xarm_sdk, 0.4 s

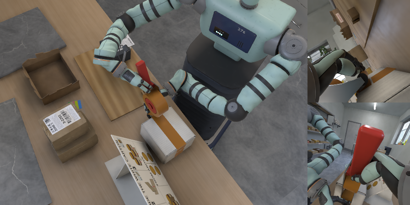R 457 -143 250, -42 49 -76, 35 86 36, 16, tips 11 23 105, 18 51 106, 3 53 105. L 460 -116 71, 88 33 -34, -35 94 0, 0, tips 11 -41 102, 19 -38 104, 3 -43 107. Base. Camera 998 183 1282, -42 -23 -88, -60 80 8
right.set_servo_cartesian([456.6, -143.5, 249.7, 154.4, -32.5, 172.4])
right.set_gripper_position(169)
right.move_thumb(10.7, 23.0, 104.6)
right.move_index(18.5, 50.5, 105.7)
right.move_middle(3.4, 52.8, 104.7)
left.set_servo_cartesian([459.9, -116.2, 71.2, 179.6, 69.9, -159.8])
left.set_gripper_position(0)
left.move_thumb(11.3, -41.3, 102.3)
left.move_index(18.9, -38.3, 104.1)
left.move_middle(3.3, -43.3, 106.7)
base.move(0.0, 0.0, 0.0)

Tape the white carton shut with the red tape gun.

right.set_servo_cartesian([455.2, -148.4, 256.7, 148.2, -31.0, 175.2])
right.set_gripper_position(7)
right.move_thumb(17.7, 57.5, 89.3)
right.move_index(16.1, 27.2, 94.5)
right.move_middle(3.3, 43.6, 100.8)
left.set_servo_cartesian([391.9, -124.2, 82.2, 179.5, 67.8, -164.4])
left.move_thumb(13.2, -41.1, 102.6)
left.move_index(17.5, -33.9, 102.1)
left.move_middle(3.5, -38.0, 104.0)
